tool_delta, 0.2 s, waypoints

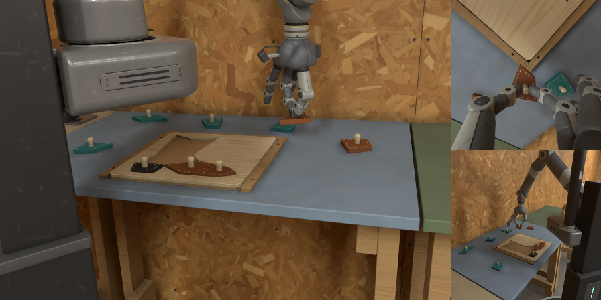R 163 276 1168, -2 100 6, -34 -6 94, 10, tips 0 -18 175, 30 101 173, 0 15 177, -30 104 173. Base. Camera 366, -1 31 95, 100 5 0

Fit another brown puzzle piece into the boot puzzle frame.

R630494498501496581490t500505498i500494503m500491496r500504497 B500500500
